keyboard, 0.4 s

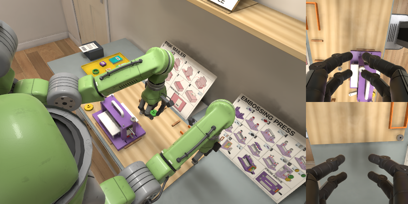R 237 681 355, 0 100 0, 79 0 61, 41, tips 18 -28 146, 18 28 146, -18 28 146, -18 -27 146. L 51 616 497, 0 100 0, -76 0 -64, 16, tips 19 16 147, 18 -16 147, -18 -16 147, -18 16 146. Base. Camera 895, 7 74 67, 100 -9 0

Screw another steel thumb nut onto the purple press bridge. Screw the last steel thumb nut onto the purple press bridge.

R> a1 f9 w2 L> a2 f10 w1
